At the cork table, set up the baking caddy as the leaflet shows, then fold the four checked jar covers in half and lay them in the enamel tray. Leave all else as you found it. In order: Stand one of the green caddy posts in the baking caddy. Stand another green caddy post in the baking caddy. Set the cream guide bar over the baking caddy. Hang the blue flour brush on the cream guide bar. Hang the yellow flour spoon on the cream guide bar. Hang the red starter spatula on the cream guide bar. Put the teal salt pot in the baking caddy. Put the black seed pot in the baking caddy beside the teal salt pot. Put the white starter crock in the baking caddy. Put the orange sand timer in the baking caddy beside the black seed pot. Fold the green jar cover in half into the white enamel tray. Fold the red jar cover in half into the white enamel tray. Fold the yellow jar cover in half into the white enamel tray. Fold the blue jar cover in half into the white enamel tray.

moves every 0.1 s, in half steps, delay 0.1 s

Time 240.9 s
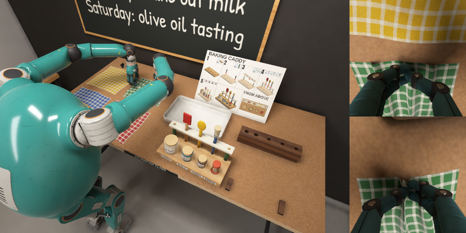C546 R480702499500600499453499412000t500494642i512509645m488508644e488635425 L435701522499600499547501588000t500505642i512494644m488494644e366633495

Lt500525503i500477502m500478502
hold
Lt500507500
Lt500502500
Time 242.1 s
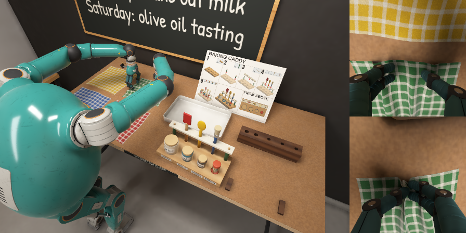C546 R480702499500600499453499412000t500494642i512509645m488508644e488635425 L435701521499600499547501588048t500533645i512468647m488468647e365633495

L499500496
hold
L502500499
L500500497
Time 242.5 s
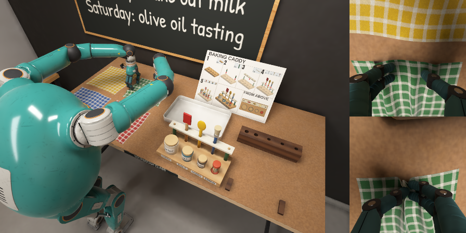C546 R480702499500600499453499412000t500494642i512509645m488508644e488635425 L435701520499600499547501588048t500533645i512468647m488468647e365633496

hold
L499500498
hold
L500500500
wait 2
L500502500
L500504500
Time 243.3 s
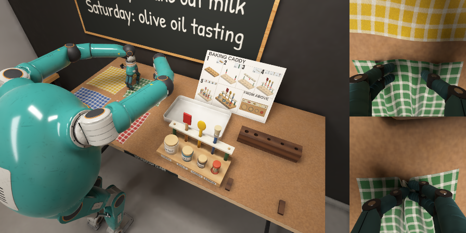C546 R480702499500600499453499412000t500494642i512509645m488508644e488635425 L435701520499600499547501588048t500533645i512468647m488468647e365633496

L500508500
L500510500
L500512500
L500510500
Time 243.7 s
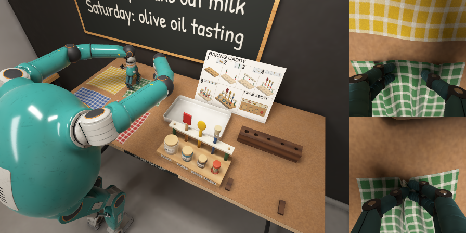C546 R480702499500600499453499412000t500494642i512509645m488508644e488635425 L435703520499600499547501588048t500533645i512468647m488468647e365634496

L500510500m500501500
L500512500t500499500
Li500501500m500501500
hold
hold
Lt500495500i500505500m500505500
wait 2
Lt500501500m500505500
Lt500493499i500505499m500505499
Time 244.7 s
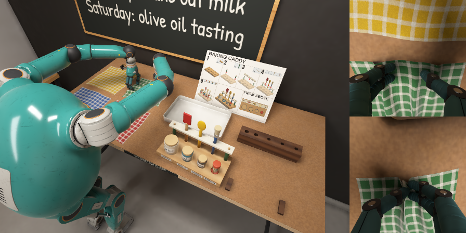C546 R480702498500600499453499412000t500495642i512508645m488508644e488635425 L435703520500600500547500588046t500532646i512470647m488468647e365634495

R501502502 Lt500481495i500513497m500514497
Lt500470490i500521494m500522494
Lt500471489i500520494m500523494
Lt500481492i500516495m500521494
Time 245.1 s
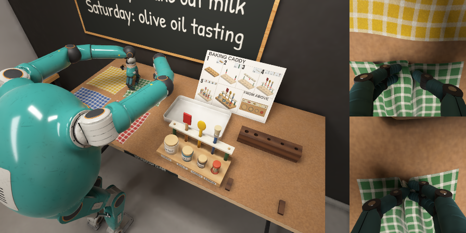C546 R480702498500600499453499412000t500495642i512509645m488508644e488635425 L435704519499600499547501588004t500507638i512488642m488484643e365635495

Lt500493499i500509499m500512498
Lt500502504i500502501m500503501
Lt500521509i500485506m500486506
Lt500520508i500482506m500485505
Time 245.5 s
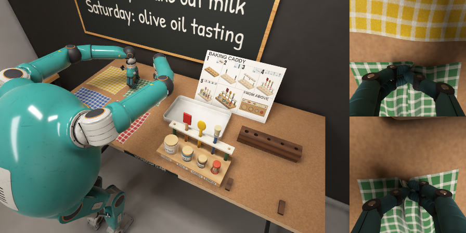C546 R480702499500600499453499412000t500495642i512509645m488508644e488635425 L435704520499600500547501588000t500506640i512492642m488492642e365635495

Lt500518506i500480506m500483505
Lt500511504i500482504m500486504
Lt500511503i500484503m500488503
Lt500509503i500486503m500490503
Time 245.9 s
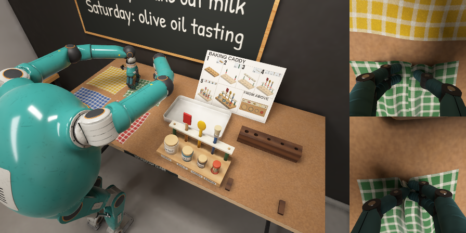C546 R480702498500600499453499412000t500495642i512509645m488508644e488635425 L435703520500600500547500588024t500520645i512478646m488480646e365634495

L501500502500500500500t500509502m500491502
Lt500508502
Lt500501500i500494501
R500500500 L499504498t500496499i500497501m500497500
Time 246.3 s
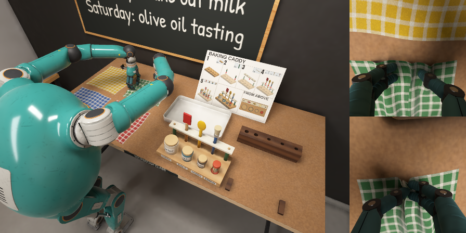C546 R480702499500600499453499412000t500495642i512509645m488508644e488635425 L435703520500600500547500588038t500528647i512472648m488473648e365634495

Lt500495499i500498501m500499500
Li500500501m500501500
L499504498i500501500m500502500
Lt500501500i500499500m500501500
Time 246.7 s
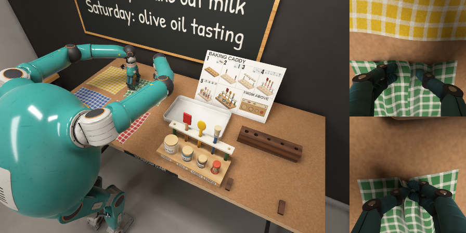C546 R480702498500600499453499412000t500495642i512508645m488508644e488635425 L435703520500600500547500588033t500524646i512473648m488474648e365634495

L499508498t500502500m500502499
L499512498t500499500i500501500m500503499
Ri500482491 L497514500t500494500i500506500m500506500
Rm500483491 Lt500494500i500506500
Lt500494500m500506500
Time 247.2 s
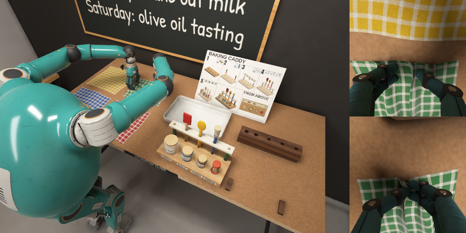C546 R480701498500600499453499412000t500495642i512508645m488508645e488635425 L435703519500600500547501588030t500522646i512475647m488475647e365634495

L500514503500500500500t500494499i500507499m500503499
Lt500494499i500502499m500501499
hold
Lt500494500i500502500
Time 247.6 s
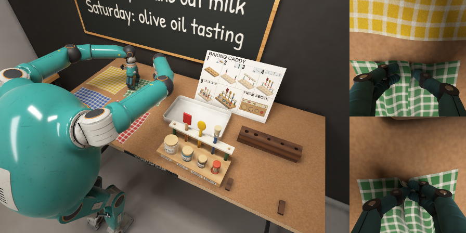C546 R480701498500600499453499412000t500495642i512508645m488508645e488635425 L435703520500600499547501588024t500517646i512474647m488478646e365634495

Li500501500
R501502502 Lt500494500
Lt500493499
Lt500493499
Lt500492499i500502499
hold
L498514497t500492499i500501500
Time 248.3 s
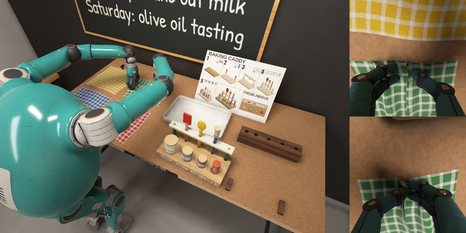C546 R480702498500600499453499412000t500495642i512508645m488508645e488635425 L436703520500600501547499588020t500513647i512474646m488478646e365634495

Lt500492499
Lt500492499
Lt500491499
Lt500491498
Lt500494497i500502499
Lt500483492i500511497m500510498
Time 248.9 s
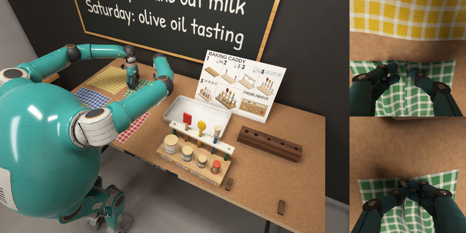C546 R480702498500600499453499412000t500495642i512508645m488508645e488635425 L436703521501600501547499588016t500509647i512474647m488478646e365634495

Lt500475485i500520494m500518494
Lt500472482i500523492m500522492
hold
Lt500482488m500518493
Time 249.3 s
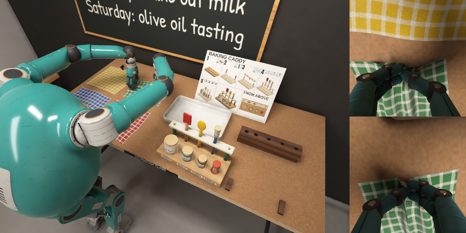C546 R480701498500600499453499412000t500495642i512508645m488508645e488635425 L435704520500600500547500588000t500495640i512486644m488484644e365635495

Li500514495
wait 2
R500500500 L499506498
R500498500 L499502498i500515494
R501490502 L499496498
R498482501 L500486500
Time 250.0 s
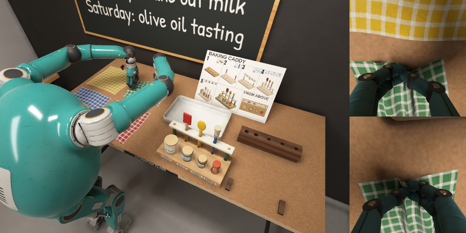C546 R480701499500600499453499412000t500495642i512508645m488508645e488634425 L435703520500600499547501588000t500494640i512486644m488485644e365634495

R500478500 L501478502m500518493
R500476500 L501474502t500483488
R500474500 L500474503
R500470500 L500472503
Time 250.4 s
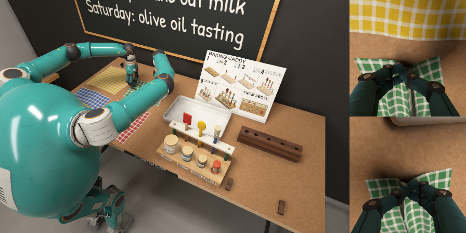C546 R480695499500600499453499412000t500495641i512508645m488508645e489632425 L435698520500600500547500588000t500494640i512486644m488485645e365632496

R500464500 L500464500t500482488
R500456500 L500456500
R499452498 L501450502
R499450498 L501450502i500516493m500519492
